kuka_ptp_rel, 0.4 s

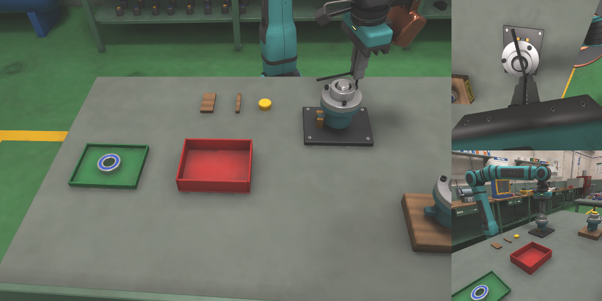R joints -24 -16 110 1 86 -89, 456 175 147, -1 1 -100, -92 -38 1, 4. Camera 1178 55 662, -67 -16 -73, -16 98 -7

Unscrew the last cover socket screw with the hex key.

PTP_REL {A1 -0.39, A2 -0.50, A3 0.53, A4 -0.35, A5 -0.75, A6 46.74}
GRIP(0.4)
